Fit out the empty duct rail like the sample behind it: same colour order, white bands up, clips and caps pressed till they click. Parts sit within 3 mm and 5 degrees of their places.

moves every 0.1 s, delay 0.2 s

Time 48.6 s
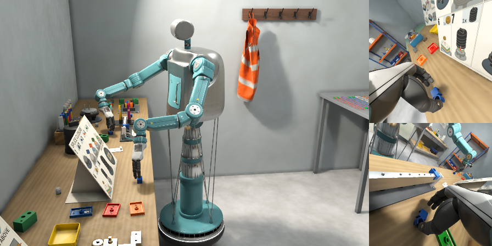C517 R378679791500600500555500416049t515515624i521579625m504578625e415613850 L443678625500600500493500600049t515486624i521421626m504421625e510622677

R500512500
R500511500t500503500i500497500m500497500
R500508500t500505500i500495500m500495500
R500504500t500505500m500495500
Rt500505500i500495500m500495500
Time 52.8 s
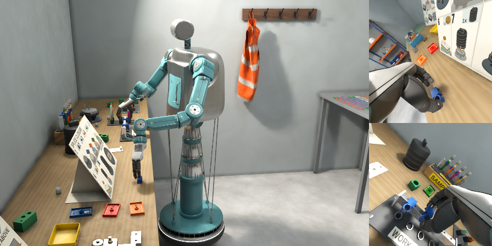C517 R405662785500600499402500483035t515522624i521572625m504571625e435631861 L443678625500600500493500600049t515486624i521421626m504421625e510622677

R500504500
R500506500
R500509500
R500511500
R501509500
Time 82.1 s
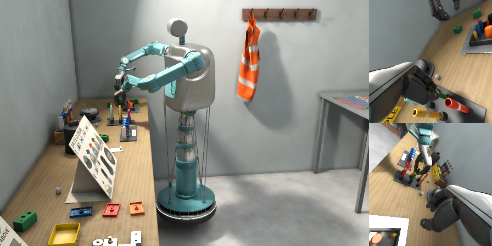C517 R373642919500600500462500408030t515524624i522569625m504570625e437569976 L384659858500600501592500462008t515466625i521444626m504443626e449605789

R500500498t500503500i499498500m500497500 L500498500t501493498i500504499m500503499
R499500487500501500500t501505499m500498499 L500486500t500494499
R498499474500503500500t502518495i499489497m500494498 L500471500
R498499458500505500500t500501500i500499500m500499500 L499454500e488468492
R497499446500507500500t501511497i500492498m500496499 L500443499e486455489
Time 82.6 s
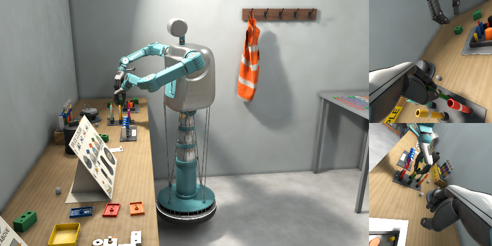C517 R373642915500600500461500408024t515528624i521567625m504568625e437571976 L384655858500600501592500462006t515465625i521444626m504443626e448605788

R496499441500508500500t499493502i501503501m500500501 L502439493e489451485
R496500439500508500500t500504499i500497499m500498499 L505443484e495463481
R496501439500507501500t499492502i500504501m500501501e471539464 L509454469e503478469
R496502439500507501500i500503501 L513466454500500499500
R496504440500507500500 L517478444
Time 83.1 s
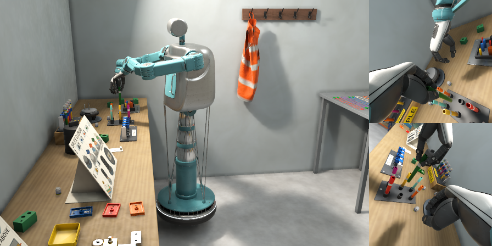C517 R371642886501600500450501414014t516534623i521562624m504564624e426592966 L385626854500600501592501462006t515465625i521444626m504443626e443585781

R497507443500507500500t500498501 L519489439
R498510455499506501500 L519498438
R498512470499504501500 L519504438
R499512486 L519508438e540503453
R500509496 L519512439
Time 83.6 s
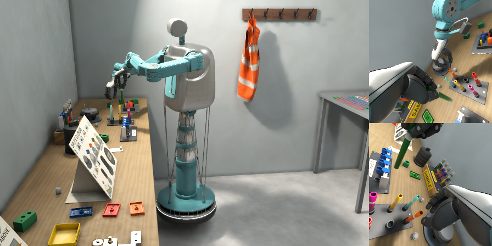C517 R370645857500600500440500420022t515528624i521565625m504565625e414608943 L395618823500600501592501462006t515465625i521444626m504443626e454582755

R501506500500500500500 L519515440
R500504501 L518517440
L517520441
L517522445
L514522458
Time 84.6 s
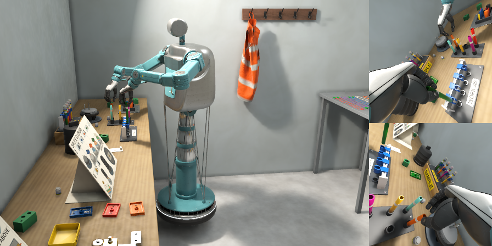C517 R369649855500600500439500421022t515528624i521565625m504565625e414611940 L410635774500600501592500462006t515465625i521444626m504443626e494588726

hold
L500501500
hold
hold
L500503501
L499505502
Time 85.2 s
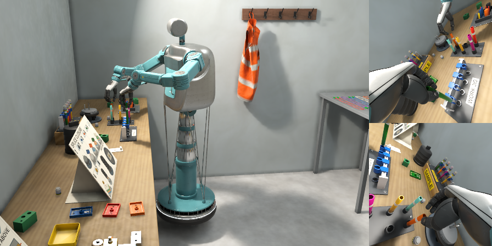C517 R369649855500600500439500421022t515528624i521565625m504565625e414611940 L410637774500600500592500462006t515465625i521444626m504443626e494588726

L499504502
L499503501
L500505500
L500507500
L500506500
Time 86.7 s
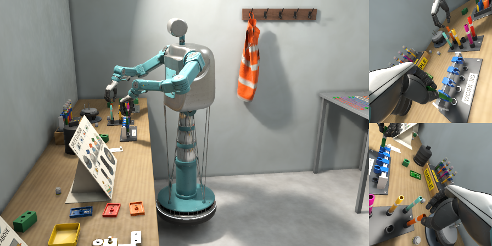C517 R369649855500600500439500421022t515528624i521565625m504565625e414611940 L410652774500600500592500462006t515465625i521444626m504443626e494594728

L500511500
L500507500
L500506500
hold
hold
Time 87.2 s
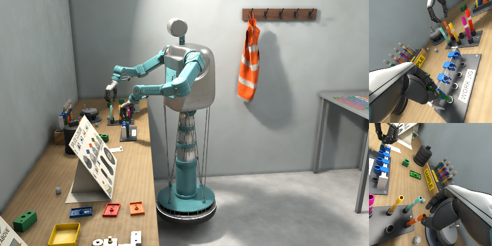C517 R369649855500600500439500421022t515528624i521565625m504565625e414611940 L410659774500600500592500462006t515465625i521444626m504443626e494598729

R499510500
R499519500
R499522500
R499520500t500503500i500498500m500498500
R500515500t500505500i500496500m500495500
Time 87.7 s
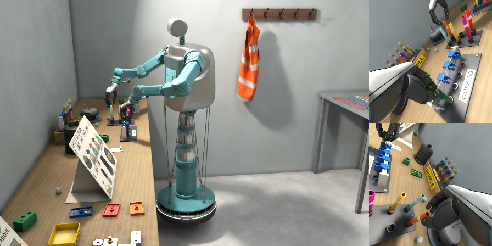C517 R369654856500600500439500421022t515528624i521565625m504565625e415612940 L410659774499600500592501462006t515465625i521445626m504443626e494598729

R500509500t500505500i500496500
R500504500t500505500i500496500m500495500
Rt500504500i500496500m500495500
Rt500504500i500496500m500495500
Ri500495500m500495500
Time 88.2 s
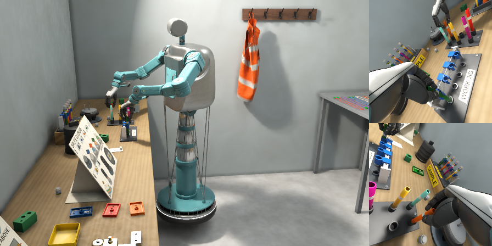C517 R369660856500600500439500421011t515534624i521561625m504560625e416615940 L410659774499600500592501462006t515465625i521445626m504443626e494598729

Rt500500499i500497500m500501500
Rt500505498i500498499m500499499
R499498500t500507498 Lt501495499i499503499
R499485500t500506499m500498499 L500501500t500498500i500501500m500501500
R500469500 L500500500t500501500i500499500m500499500
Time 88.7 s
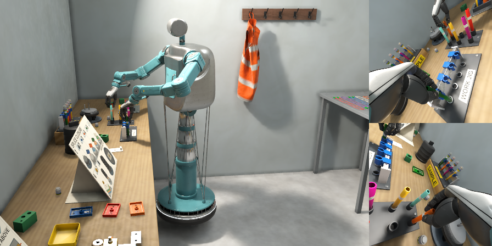C517 R369660856500600500439500421008t515535624i521558625m504558625e416615940 L410659774499600500592501462006t515465625i521445626m504443626e494598729

R500452499 L500499500t500501500i500499500m500498500
R501441498 L500496500t500502500i500498500m500498500
R505438491500501500500 L500483499t500503500i500497500m500497500
R510443481500502500500 L502470497t500505500i500493500m500495500
R519456466500504499500 L509465488t500505499i500492499m500494499
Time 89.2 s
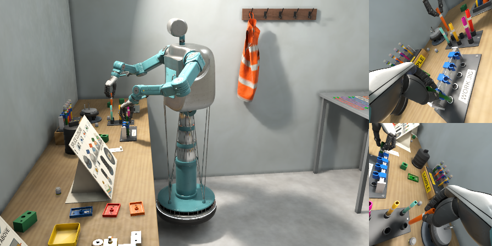C517 R369637855500600500439500421007t515536625i521558625m504558625e412608940 L410658774500600500592500462010t515467625i521443626m504441626e494598729

R527469453500505499500 L519466476
R531483445500506500500 L530472462i500497500
R533493442500507500500i500497499m500497499e490498441 L538480452
R533501441500507500500 L542489447500500499500
R533507442500506500500 L541496448
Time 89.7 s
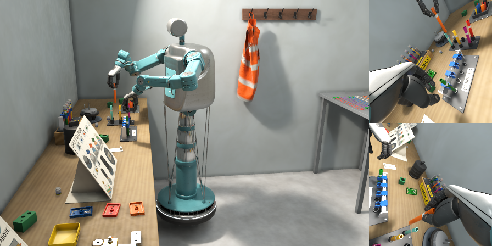C517 R382620833500600500432500426007t515536625i521558625m504558625e403604919 L419641762499600500592501462023t515472624i521434625m504434625e505589724

R533512442500506500500t501505498e508500443 L533505458
R532516443500507501500e510493446 L523512471
R531521445500507501500e515496449 L512510486
R529524449499506500500e520501452
R523524460499504500500e516498465 L500501500
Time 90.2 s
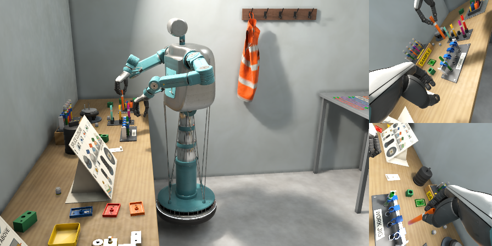C517 R400625801500600501423500436006t516536624i522558625m504557625e404602888 L437642740500600500592500462023t515472624i521434626m504434625e527580723

R515521473499502500500e508492478
R507515487499501500500e502492491
R502510496e498495500
R499506500t500504499e497496501 L500500500
R499504501e497496501
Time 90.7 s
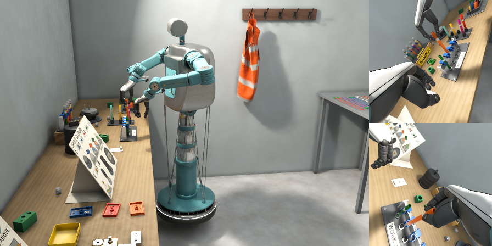C517 R409635786500600500420500440006t516536624i522558625m504557625e411600871 L437642740500600500592500462023t515472624i521434626m504434625e528580723

R500502500e497494501
R500501500e497494500
Re498496500
hold
hold
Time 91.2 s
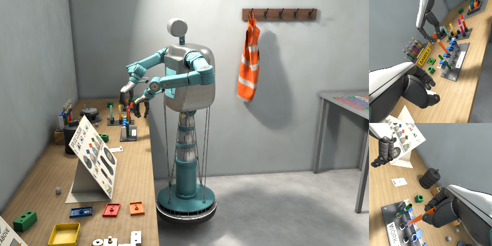C517 R408637786500600500420500440007t516536624i522558625m504557625e409597871 L437642740500600500592500462023t515472624i521434626m504434625e528580723

hold
R499502500
R498503500e498495500
R498503500e497492500
R499502500e498493500
R500505500e499496499
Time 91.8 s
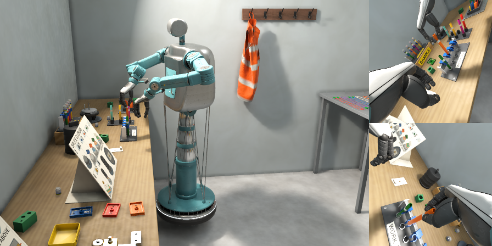C517 R408638786500600500420500440007t516536624i522558625m504557625e409596872 L437642740500600500592500462023t515472624i521434626m504434625e528580723

R500506500e499496499
R500505500e498495499
R500503500e498494499
hold
hold
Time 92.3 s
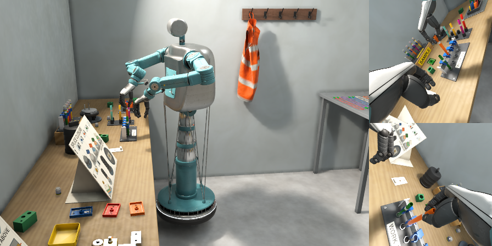C517 R408640786500600500420500440007t516536624i522558625m504557625e407593872 L437642740500600500592500462023t515472624i521434626m504434625e528580723

hold
R501509500500500501500
R503518500500501502500
R503525501500501502500
R502528501499500502500
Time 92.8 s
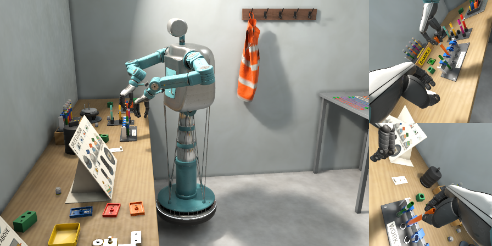C517 R408643786499600500420499440007t516536624i522558625m504557625e407593872 L437642740500600500592500462023t515472624i521434626m504434625e528580723

R501527500
R500522500t499504499m501498499
R500516500e506513501
R500512500e506513502
R500508500e504509501
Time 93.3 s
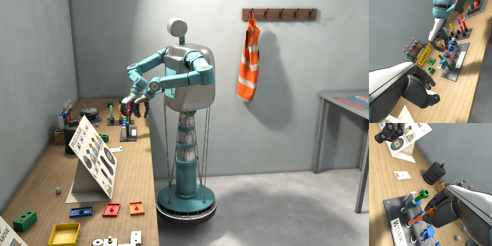C517 R409656786497600499420497441007t515536624i522558625m504557625e410600872 L437642740500600500592500462023t515472624i521434626m504434625e528580723

R500505500
R500503500
hold
hold
hold
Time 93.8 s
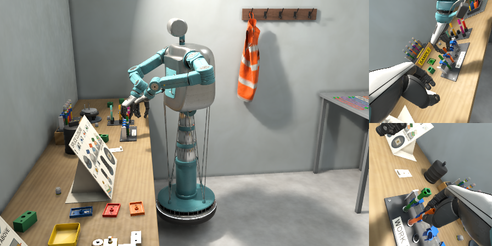C517 R409659786497600499420497441007t515535624i522558625m504557625e412604872 L437642740500600500592500462023t515472624i521434626m504434625e528580723

R500499500t500502500i500499500m500499500
R500498500t500499500i500499500m500499500
R500497500i500501500m500501500
R500495500t500498500i500502500m500502500 L499500502
R500485500t500498500i500503500m500503500 L495499513500499500500
R499474502t500501500i500500499m500499500 L491499528500498500500
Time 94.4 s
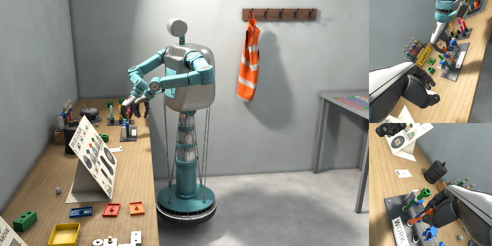C517 R409659786497600499420497441009t515534625i522558625m504558626e412604872 L437642740500600500592500462023t515472624i521434626m504434625e528580723

R495471510500499500500t500496500i500505500m500505500 L485499544500497500500e480505498
R490475520501497500500t500490499i500511500m500510499 L481499556500497500500e469510499
R482482536501495500500t500490500m500511500 L478498562500496500500
R474487550500494499500m500507500e476490555 L478499563500496500500
R471491558500493499500e478488566 L478499563500496500500
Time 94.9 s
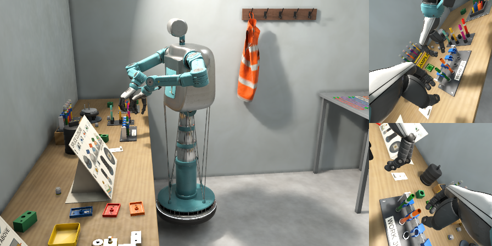C517 R406646792496600499422497438024t515528624i522567625m504566625e407599877 L430642760501600500594499466023t515472624i521434626m504434625e519583722

R470493560500492499500 L479500562500495500500
R470495559501492499500 L479500562501495501500
R471496559501493499500 L479500562501496501500
R470497559501493499500 L479501562500496500500
R470498560501493499500e511483562 L479502562500496500500e444514542
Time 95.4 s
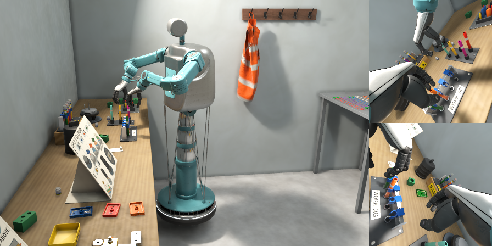C517 R390642823498600499431498428033t515523625i522571625m504571626e398594911 L418642794500600500596500473023t515472624i521434626m504434625e491595729

R470499560501492499500e515482558 L479502563500496500500e448510547
R470500559500492499500e520484552 L479503562500496500500e454510552
R470503559500493499500e522486545 L479504562500496501500e461509556
R472505557501493499500 L480506560500497501500e468507556
R477508546501494500500 L485509548500497501500e478506546
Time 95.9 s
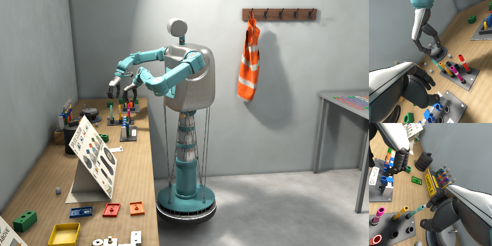C517 R374641855499600499441499419033t515523625i522571625m504571626e405586943 L407643827501600500598499481023t515472624i521434626m504434625e463602753

R484510532501496500500 L490511533
R492508516 L494510516
L498509505501500500500
L500506500
L500503499
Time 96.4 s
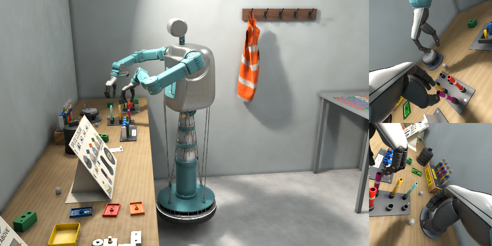C517 R365645873500600500448500415033t515523625i522571625m504571626e412583955 L400648846500600500599500485023t515472624i521434626m504434625e452605774

hold
hold
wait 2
L500509501
L500518502
L500521501
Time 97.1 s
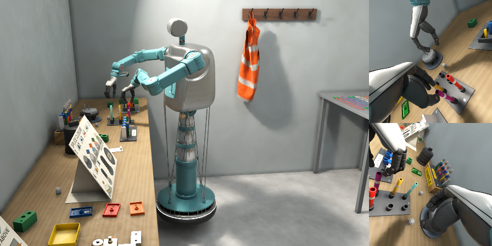C517 R365645873500600500447500415033t515523625i522571625m504571626e412583955 L401649846500600500599500485023t515472624i521434626m504434625e453606774

L500520501t500497500i500504499m500502500
L500515500t500495500i500506499m500505500
L500508500i500505500
Lt500496500i500504500m500505500
Lt500497500i500504500m500505500
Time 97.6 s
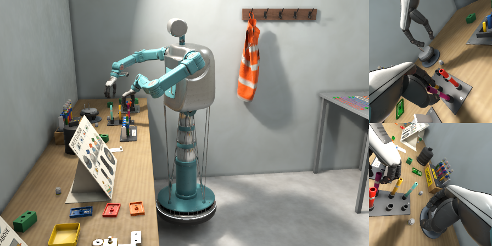C517 R365645873500600500447500415033t515523625i522571625m504571626e412583955 L400659847500600500599500485018t515470624i521438625m504436625e455611775

Lt500497500i500505500m500505500
Lt500496500i500504500m500505500
Lt500501500i500505500m500501500
Lt500497499i499501499
L500499500t501495498i499501499m500501499
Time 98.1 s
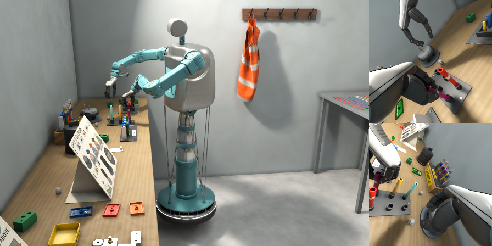C517 R365645873500600500447500415033t515523625i522571625m504571626e412583955 L400659847500600500599500485008t515466625i521444626m504443626e455611775

L500487500t501493498i500501499m500502499
R499501498 L500474499t501495499i500503499e493486497
R495506488500502500500 L501465493t500496499
R489513475500505500500 L502462483
R483521460500509500500 L503465466
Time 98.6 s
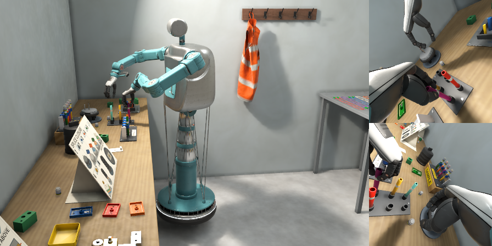C517 R365645873500600500447500415033t515523625i522571625m504571626e412583955 L400654847500600500599500485007t515465624i521444625m504443625e454609775

R479527450500512500500 L505470450
R478530445500513501500 L507475442500499500500e521484452
R477531445500513501500 L508480440t500495499e526484453
R478534447500513501500 L508486440e532487455
R479535450500512501500 L507492442500499499500e535490460
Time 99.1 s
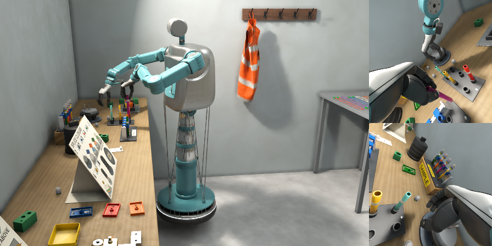C517 R356657851501600500434501425033t515523625i522571625m504571626e402593934 L403636826500600501599500486007t515466624i521444625m504443625e459600757

R484532461500509501500 L506500453
R489527475499506501500 L504507468
R494519489499503501500 L502509484
R498511497 L501507495
R500506500 L500505500
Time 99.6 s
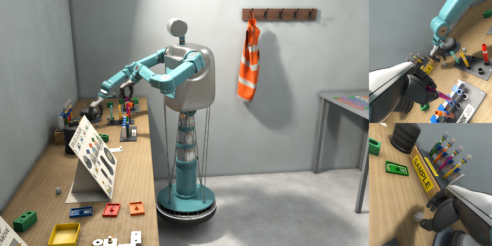C517 R347674829501600500421501438033t515523625i522571625m504571626e402603903 L406634800500600501599500487007t515465624i521444625m504443625e475596738

R500504500 L500504501
L500503501
hold
hold
hold
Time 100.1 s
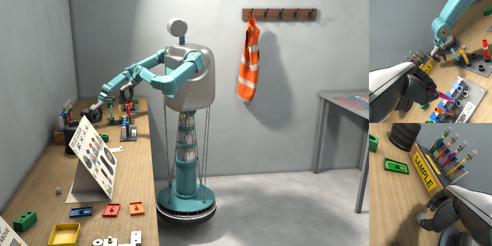C517 R346677828500600500421500439033t515523625i522571625m504571626e403605901 L406636799500600500599500487007t515465624i521444625m504443625e476597738

L500503500
L500507500
L500510500
L500509500
L500506501
L500504501
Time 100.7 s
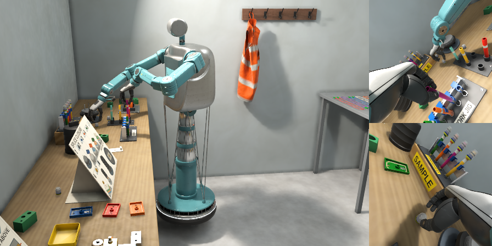C517 R346677828500600500421500439033t515523625i522571625m504571626e403605901 L406639799501600500599500487007t515465624i521444625m504443625e477599738

hold
hold
hold
L500508500499500500500
L499518501
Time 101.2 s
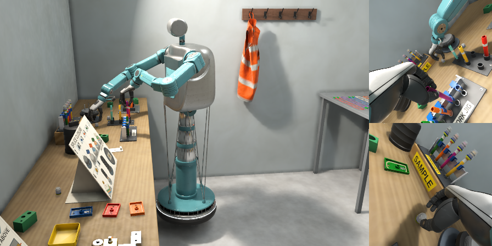C517 R346677828500600500421500439033t515523625i522571625m504571626e403605901 L406641799500600500599500487007t515465624i521444625m504443625e477600739

L499525501
L500528501499500500500
L501526500
L500522500500500500500
L500517500e502504501
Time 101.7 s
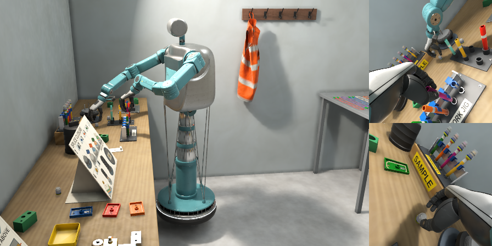C517 R346677828500600500421500439033t515523625i522571625m504571626e403605901 L406652799501600499599499487007t515465624i521444625m504443625e478604740

L500512500
L500508500
L500505500
L500503500t499495499m500503499
hold
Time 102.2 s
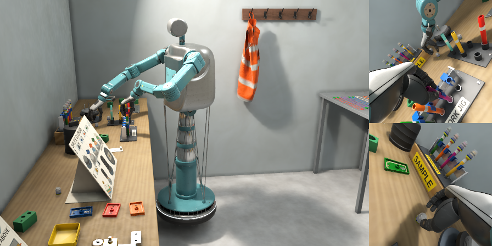C517 R346677828500600500421500439033t515523625i522571625m504571626e403605901 L406659799500600499599499487007t515465624i521444625m504443625e479607741

hold
R499507501
R498513502
R498516501
R499514500t501504500i499498501m500497500
R500510500t501506500i499496501m500494500
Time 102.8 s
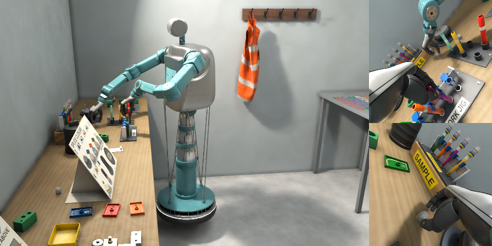C517 R346680828500600500421500439033t515523625i522571625m504571626e403606900 L406659799500600499599500487006t514466625i521444625m504444625e479607741

R500506500t500506500i500495500
Rt500505500i500493500m500494500
Rt500505500i500493500m500494500
Ri500494500m500494500
Rt500502499i500497499m500499499
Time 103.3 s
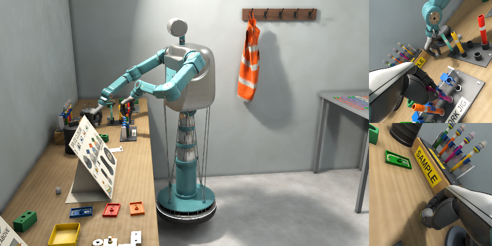C517 R346684828500600500421500439020t515529625i521565626m504564626e405608897 L406659799500600499599500487006t514466625i521444625m504444625e479607741

Rt501506498i500496498m500499499
Rt501511497i500494498m500498499
Rt501512497i499493498m500497499 Lt500496499i500502500m501501500
Lt500499500i500501500m500501500
Ri499492498 L501501499t500501500i500499500m500499500
